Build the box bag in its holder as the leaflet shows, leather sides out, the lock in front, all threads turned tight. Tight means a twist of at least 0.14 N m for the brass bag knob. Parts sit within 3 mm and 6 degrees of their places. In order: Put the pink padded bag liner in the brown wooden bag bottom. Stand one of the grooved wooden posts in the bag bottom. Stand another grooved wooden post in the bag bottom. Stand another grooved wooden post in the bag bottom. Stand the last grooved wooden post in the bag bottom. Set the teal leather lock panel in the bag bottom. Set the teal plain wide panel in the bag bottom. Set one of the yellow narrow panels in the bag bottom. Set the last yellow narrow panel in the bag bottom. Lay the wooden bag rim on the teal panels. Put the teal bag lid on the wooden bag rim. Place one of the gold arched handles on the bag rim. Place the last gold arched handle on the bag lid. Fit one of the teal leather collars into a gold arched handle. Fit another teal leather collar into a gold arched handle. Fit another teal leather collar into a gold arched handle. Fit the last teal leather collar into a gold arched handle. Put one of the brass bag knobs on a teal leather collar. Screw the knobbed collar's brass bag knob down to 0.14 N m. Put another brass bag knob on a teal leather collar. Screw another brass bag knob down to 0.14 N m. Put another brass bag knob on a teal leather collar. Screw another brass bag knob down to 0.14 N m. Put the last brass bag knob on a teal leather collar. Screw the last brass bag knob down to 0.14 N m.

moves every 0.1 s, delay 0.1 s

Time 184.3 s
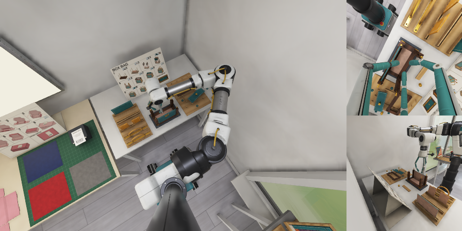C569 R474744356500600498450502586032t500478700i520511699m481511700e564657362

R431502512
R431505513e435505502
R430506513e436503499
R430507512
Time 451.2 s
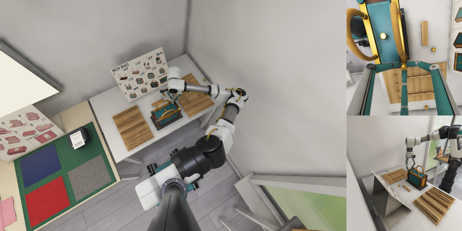C569 R505744374499600499515501599013t500485699i511506699m490506698e590684344

R499498499501505500500
R499498498500505500500
R499498498500505500500
R499498498500505500500
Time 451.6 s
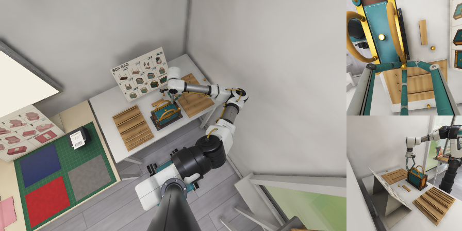C569 R504744374499600500519501598013t500485699i511506698m490506698e590685344

R499498498500505500500
R499498498500504500500
R499498499500505500500t500513496i487494495
R499498499500505500500
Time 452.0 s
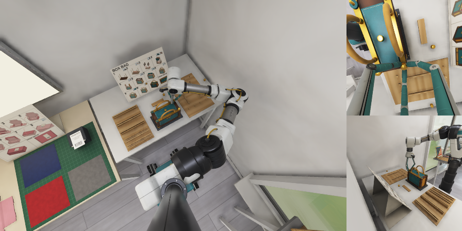C569 R504744374499600499524501597013t500485699i512506698m490506698e590685344

R499498499500505500500
R499498499500505500500
R499498498501504500500
R499498498501505500500
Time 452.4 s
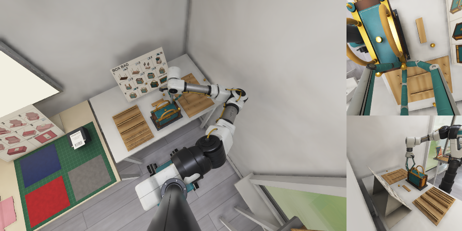C569 R504744374499600499529501596013t500485699i512506698m491506698e590685344

R499498498500505500500
R500499499500499500500
hold
hold
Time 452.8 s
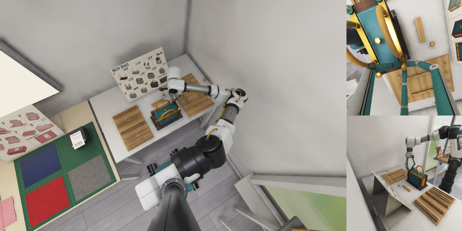C569 R504744374499600499531501595013t500485699i512506698m490506698e590685344

hold
hold
R500498498500497500500t500507498i494497498m504493498
R500498498500494500500t500501500i501500500m500501500
